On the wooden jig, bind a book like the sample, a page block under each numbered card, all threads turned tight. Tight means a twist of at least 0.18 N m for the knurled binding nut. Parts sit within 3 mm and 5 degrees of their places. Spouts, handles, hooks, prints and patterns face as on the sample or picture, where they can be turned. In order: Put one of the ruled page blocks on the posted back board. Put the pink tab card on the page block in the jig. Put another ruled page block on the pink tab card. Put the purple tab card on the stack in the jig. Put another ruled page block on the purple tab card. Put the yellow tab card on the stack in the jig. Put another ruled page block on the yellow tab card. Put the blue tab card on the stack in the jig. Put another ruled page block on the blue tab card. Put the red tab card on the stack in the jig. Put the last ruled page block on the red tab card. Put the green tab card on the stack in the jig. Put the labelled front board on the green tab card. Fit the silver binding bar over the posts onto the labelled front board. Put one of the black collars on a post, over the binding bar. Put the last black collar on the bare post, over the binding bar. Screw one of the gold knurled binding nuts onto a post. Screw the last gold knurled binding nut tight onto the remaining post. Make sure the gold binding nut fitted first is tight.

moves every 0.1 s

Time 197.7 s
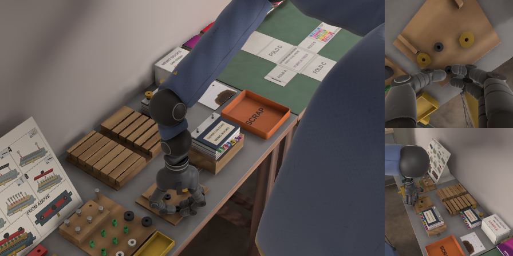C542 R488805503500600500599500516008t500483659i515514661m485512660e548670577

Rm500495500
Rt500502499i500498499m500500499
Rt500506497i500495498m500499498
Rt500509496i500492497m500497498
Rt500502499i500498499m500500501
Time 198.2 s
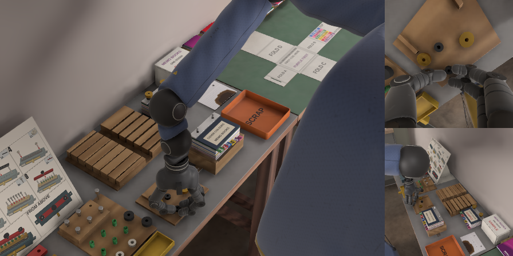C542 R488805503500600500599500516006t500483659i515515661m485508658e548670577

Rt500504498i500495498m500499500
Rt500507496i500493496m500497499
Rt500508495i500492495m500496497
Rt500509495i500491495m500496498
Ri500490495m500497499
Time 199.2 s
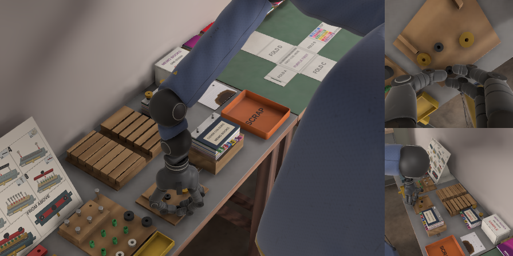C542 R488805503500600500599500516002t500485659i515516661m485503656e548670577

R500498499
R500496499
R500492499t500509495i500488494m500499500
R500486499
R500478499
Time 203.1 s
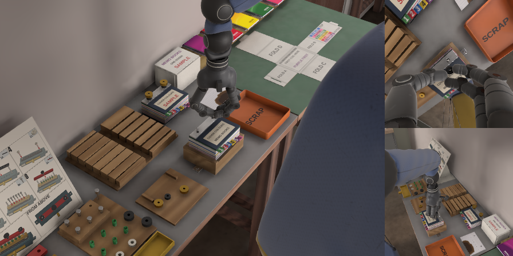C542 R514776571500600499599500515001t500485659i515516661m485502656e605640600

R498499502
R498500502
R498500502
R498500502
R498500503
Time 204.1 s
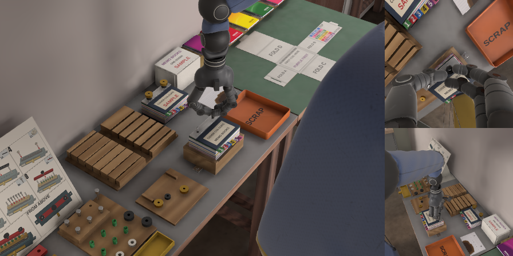C542 R512778574500600499599500515001t500485659i515516661m485502656e604642600

R500500499
R500500498
R500501498
hold
R499501499
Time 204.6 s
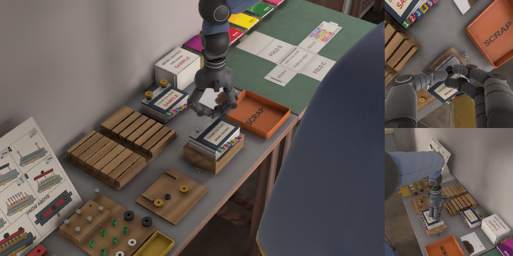C542 R512778574500600499599500515001t500485659i515516661m485502656e604642600

R499503499
R500503498
hold
hold
hold
R500500499
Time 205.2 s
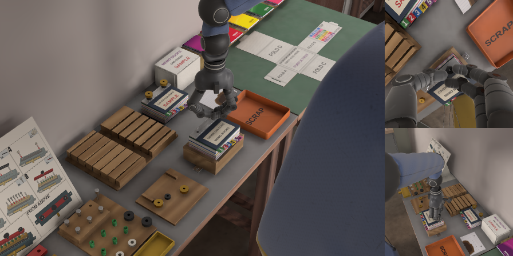C542 R512780574500600499599500515001t500485659i515516661m485502656e604643600

R500502499
R500502499
R499501498
R499500498
R500500499
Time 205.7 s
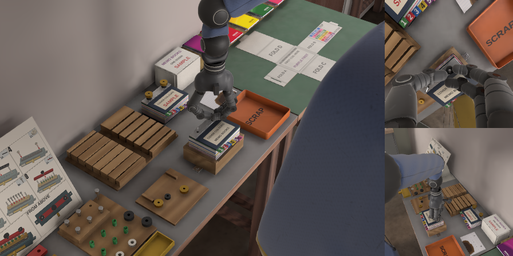C542 R512781574500600499599500515001t500485659i515516661m485502656e604644600

hold
R500500500
hold
R499500499
hold
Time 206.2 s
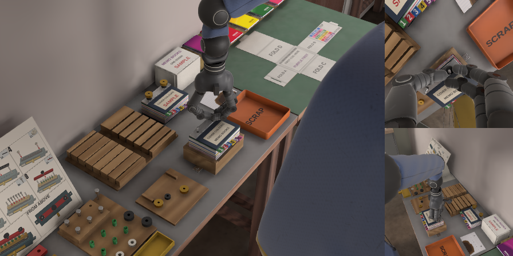C542 R512782574500600499599500515001t500485659i515516661m485502656e604644600

R500500498
hold
hold
Rt500507496i500486492
hold
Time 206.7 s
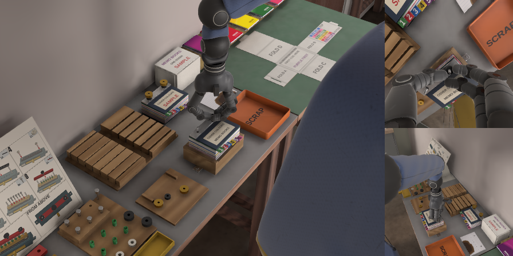C542 R512782574500600499599500515001t500485659i515516661m485502656e604645600

Rt500505497i500489494
Rt500502499i500497498
R500498498500501500500t500499500i500501500m500501500
Rt500498499i500503500m500502500
Rt500496499i500504500m500504500
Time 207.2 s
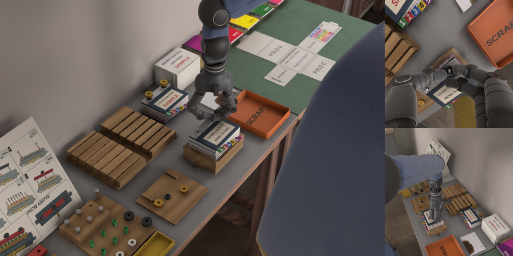C542 R512782574500600499599500515003t500484659i515517661m485502656e604645600

Rt500492500i500508500m500515502
Rt500494500i500505500m500516503
Ri500501500m500513503
Ri500499499
R500498499m500503501
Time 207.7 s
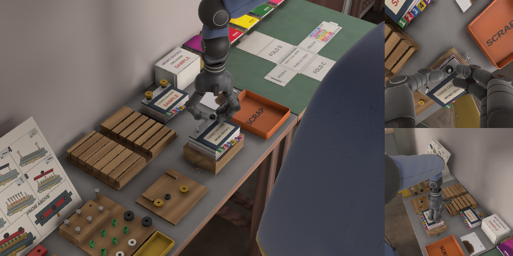C542 R512782574500600499599500515021t500477659i515522661m485519659e604645600

R500494499i500499499
R500489499t500501500
R499482498m500501500
R498478496501499499500
R495481489500494499500e491488498
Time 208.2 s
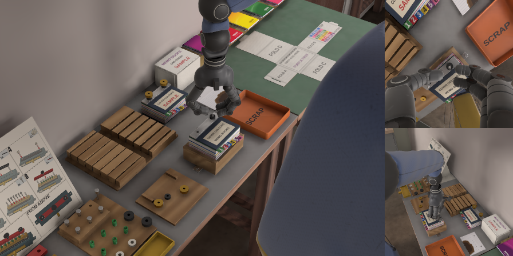C542 R512776573500600500599500515021t500478659i515521660m485521660e604641600

R490489479500488500500e484491497
R482495466500480500500
R476498455500473500500
R472499448500466500500
R471499444500461500500
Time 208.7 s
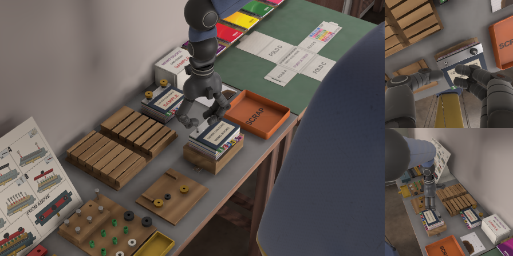C542 R503773556500600500585500552021t500478659i515521660m485521660e588638597

R471498443500459500500e448494484
R470498443500458500500e446492481
R471498443500458501500e448493479
R472500446499458501500
R476508454499459500500
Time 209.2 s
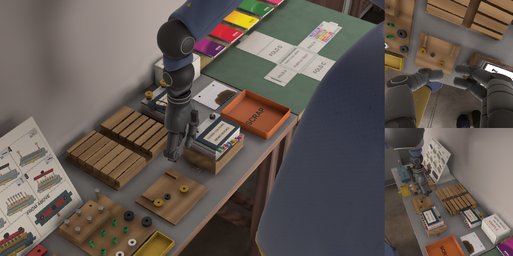C542 R488773527500600500526500597021t500478659i515521660m485521660e560634586

R481516464500461500500
R488529476500467501500
R494539488499474501500
R499543496499482501500
R500539498500489501500
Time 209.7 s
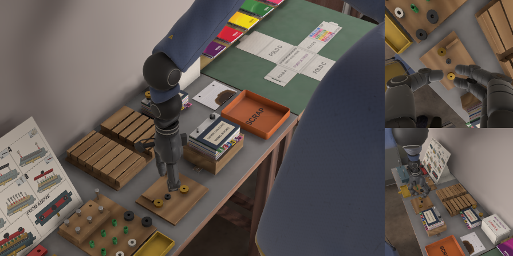C542 R482789516500600500472500596021t500478659i515521660m485521660e547643579

R501528498500495500500e494520496
R499516498e496511499
R500507499
R500502499
hold
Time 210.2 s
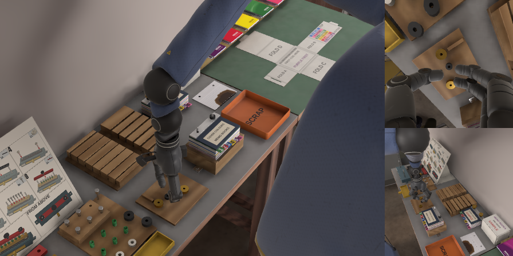C542 R482798516500600500468500595021t500478659i515521660m485521660e544648577

R500499499
hold
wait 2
R500500499
R500502499
R500506498
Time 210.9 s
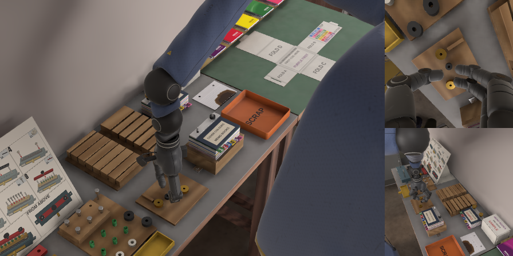C542 R482799516500600499468500595021t500478659i515521660m485521660e545649577

R500509498501499500500
R500511498
R500510498t500504500i500496500m500496500
R501508498t500505500i500495500m500495500
R501504499i500495500
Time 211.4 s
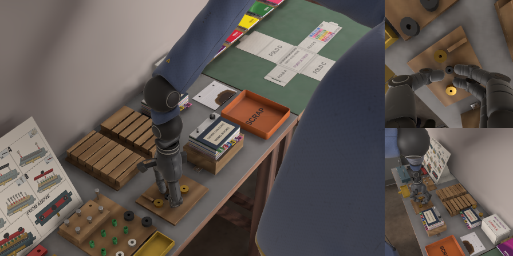C542 R482804516500600500467500595015t500481659i515518660m485518660e543653576

R500501499t500504500i500495500m500495500
Rt500503500i500495500m500495500
Rt500503500i500495500m500495500
R500499499t500499499i500500499m500495500
Ri500500499m500495500
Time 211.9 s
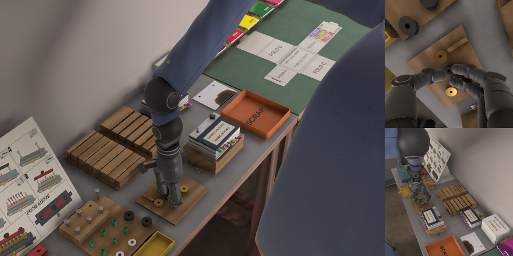C542 R482805516500600500467500595007t500483659i515515661m485511660e543653576

Rt500501499i500499499m500499500
Rt500504498i500496499m500499499
Rt500507497i500494498m500498498
Rt500509495i500492496m500495497
Ri500491496
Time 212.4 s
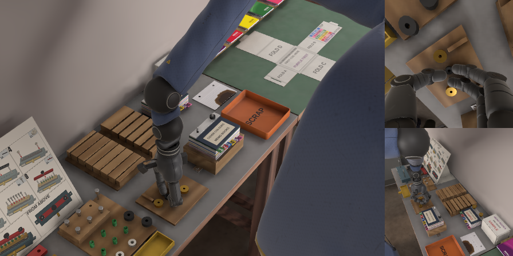C542 R482805516500600500467500595005t500484659i515515661m485507658e543653576

Rt500509495i500490495
hold
Ri500489495
hold
hold
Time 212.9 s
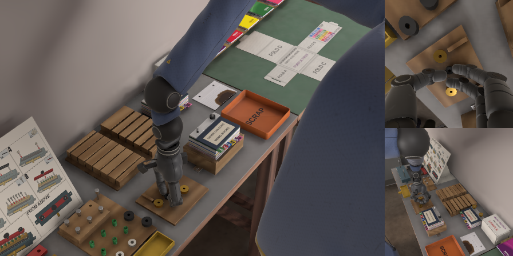C542 R482805516500600500467500595003t500485659i515516661m485504657e543653576

R500498499
R500496499
R500491499
R500485499
R500477498t500508496i500487494m500499500
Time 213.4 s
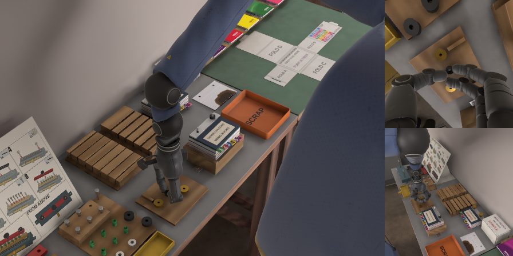C542 R483800516500600500467500595002t500485659i515516662m485504657e544651577

R499469498
R499459500
R501453502
R505454509
R510460518
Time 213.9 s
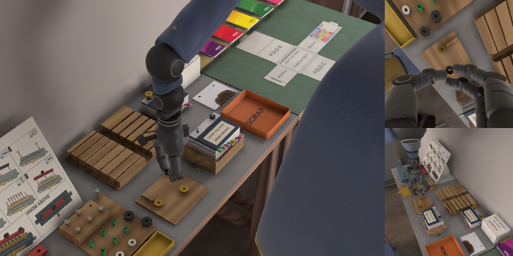C542 R484779518499600500467499595002t500485659i515516662m485504657e549636580

R517472530e534475517
R522482539e538481518
R525492545e543489520
R526497549e544493519
R527500549e545496518
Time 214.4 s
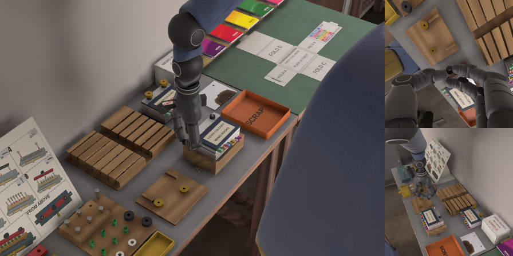C542 R496773541499600500467500594002t500485659i515516662m485504657e569627589

R526499547500501500500e543495515
R524501542i500487492
R520503535
R514503524
R507503514
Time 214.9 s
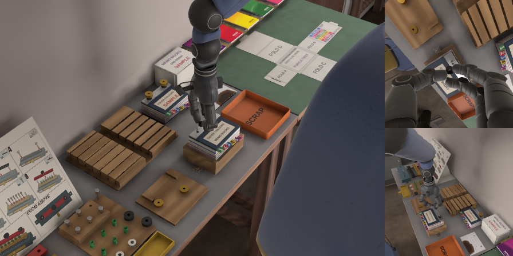C542 R506775560499600500468500595002t500485659i515516662m485504657e586625595

R503501506
R501500501
R500499499
hold
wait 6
R497499498
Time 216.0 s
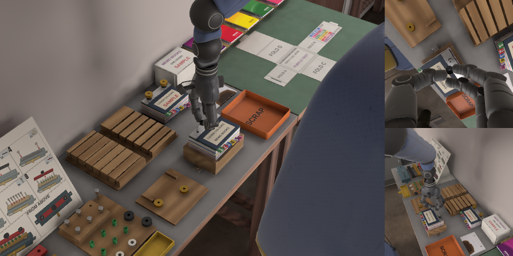C542 R506775561499600500468500595002t500485659i515516662m485504657e587625595

R496499498
R495499497
R496500497
R496500497
R496501498
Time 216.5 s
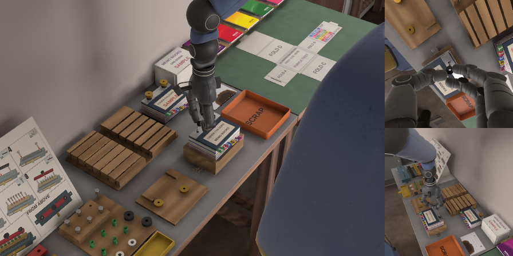C542 R504776561500600500468500595002t500485659i515516662m485504657e585626595

R496501498
R496502498
R497502498t500507497i500486492
R499502498
R500502498
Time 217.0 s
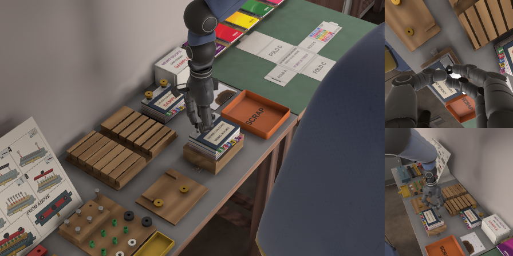C542 R503777560500600500468500595002t500485660i515515661m485504657e584627595

hold
R500500499
R500500499t500509495
hold
R499501499
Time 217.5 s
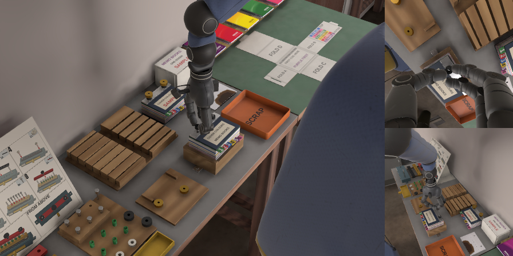C542 R503778560499600500468500595002t500484661i515515661m485504657e584628595

R499503499
R500503498
hold
hold
hold
R500500499
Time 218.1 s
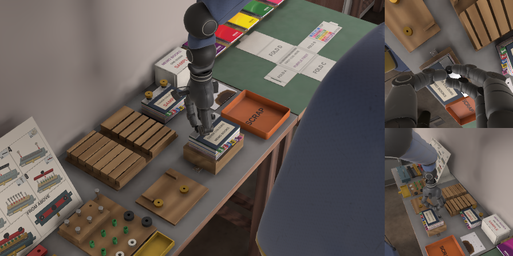C542 R503779560499600500468500595002t500484661i515515661m485504657e583629595

R500502499
R500503498
R499502498
R500501498
hold
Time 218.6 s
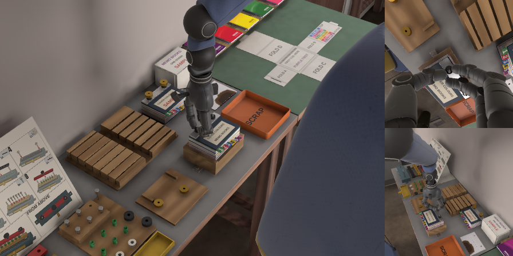C542 R503781560499600500468500595002t500484661i515515661m485504657e583630595

R501500499
hold
R500500499
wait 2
R500500498
hold
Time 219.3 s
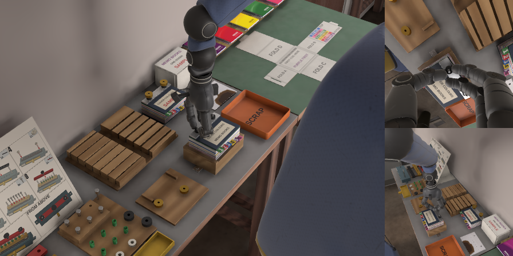C542 R503782560499600500468500595002t500484661i515515661m485504657e583631595

hold
hold
Rt500505497i500494497
R500498499500501500500t500501500i500499500
Rt500498500i500502500m500502500
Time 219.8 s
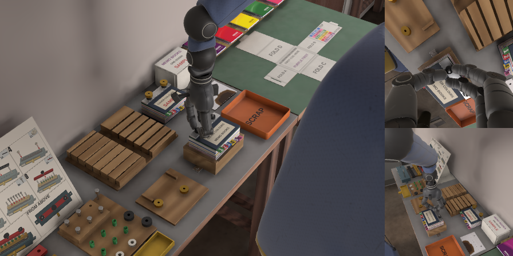C542 R503782560499600500469500595002t500484661i515515661m485504657e583631595

Rt500497500i500503500m500503500
Rt500495500i500505500m500506501
Rt500493499i500507499m500514502
Rt500495498i500504499m500513502
Rt500498498m500510502
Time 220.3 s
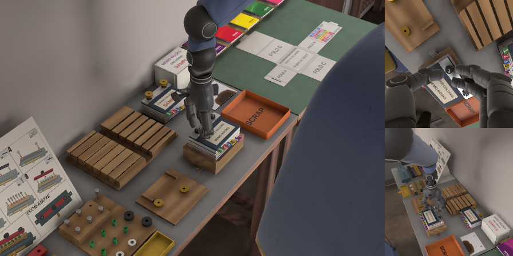C542 R503782560499600500469500595020t500477659i515521660m485517659e583631595

Rt500500499
Rt500498500i500502500m500505501
R500494498t500496500i500504500m500506501
R500489498
R499482498m500503500
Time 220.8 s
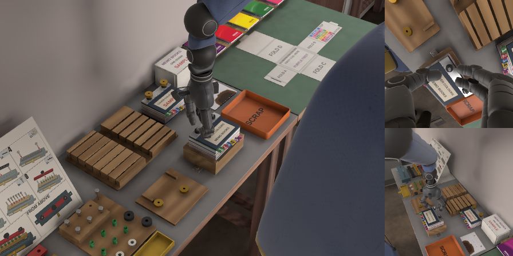C542 R503779560499600500469500595029t500474659i515525660m485525660e584629595

R498478496
R495482487500503500500
R493490476500506500500
R490496461500509500500e477504493
R485498450500512500500
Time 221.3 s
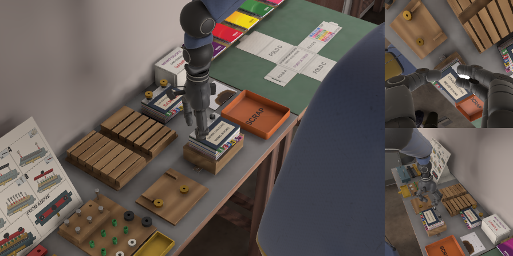C542 R500773549499600500479500598030t500473659i515525661m485525660e580626593

R483499442500515499500
R484500441500516499500
R486505448500517500500
R489514458500517500500
R493527473500514500500
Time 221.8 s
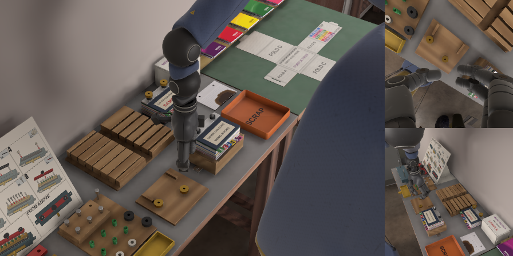C542 R493777523500600500508500600030t500473659i515525661m485525660e561634586

R496537484499511500500e486535495
R498542493499508500500e492535498
R500540497500505501500
R500529499
R501517499
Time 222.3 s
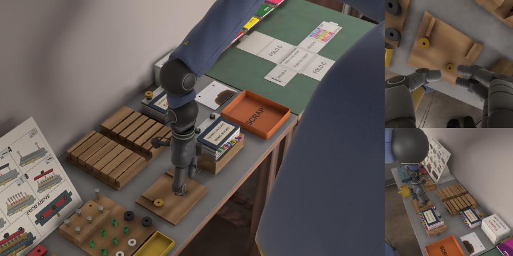C542 R492795521500600499518501598030t500473659i515525661m485525660e556650584

R500506499
hold
hold
R500499499
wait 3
R500500499
R500503499500500499500
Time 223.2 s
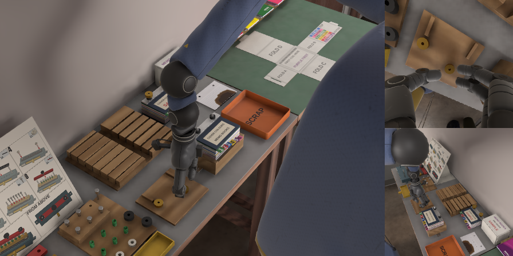C542 R492798521499600500518500598030t500473659i515525661m485525660e556652584

R499507499
R499509499
R500510499
R500510498t500506500i500495500m500496500
R500508498m500495500
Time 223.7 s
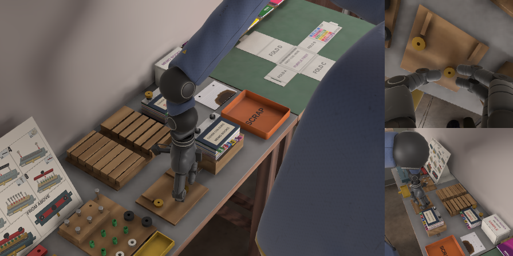C542 R492803521500600499518501598028t500474659i515524661m485525660e555655584

R500504499t500505500i500494500m500495500
R500501499t500503500i500494500m500495500
Rt500502500i500494500m500495500
Rt500499500i500494500m500495500
Rt500497500i500499499m500495500
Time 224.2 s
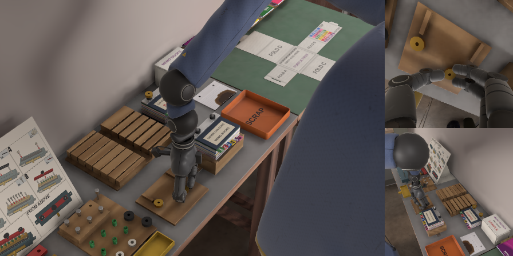C542 R492804521500600499518501598015t500480659i515516661m485517660e555656583

Rt500500499i500499498m500499499
Rt500505498i500497498m500499499
Rt500507497i500496498m500498498
Rt500504499i500497499m500498499
Rt500504498i500496498m500497498
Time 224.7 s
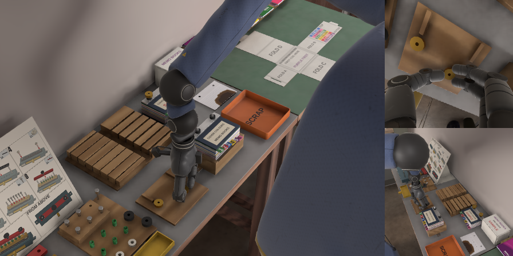C542 R492804521500600500518500598014t500480658i515516660m485517660e555656583

hold
Rt500505498i500495498m500496498
hold
hold
R500497499
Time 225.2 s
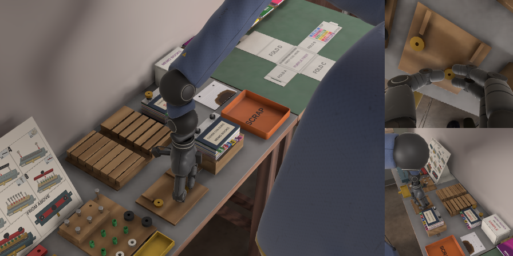C542 R492804521500600500518500598014t500480658i515516660m485517660e555656583

R500493499
R500489499
R500482498
R500474498
R499465499
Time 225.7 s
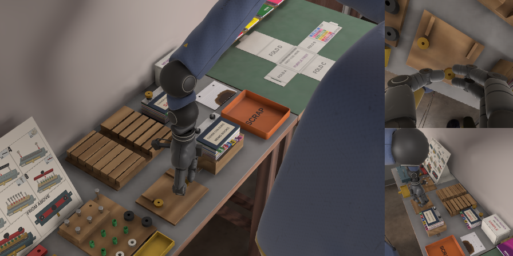C542 R492795521500600500518500598013t500480658i515516660m485517660e556651584

R500456500i500494497m500495498e504467502
R502453504500498499500t500506498i500493496m500494497
R505455511500496499500i500492496
R511464523500495500500
R516476534500494500500
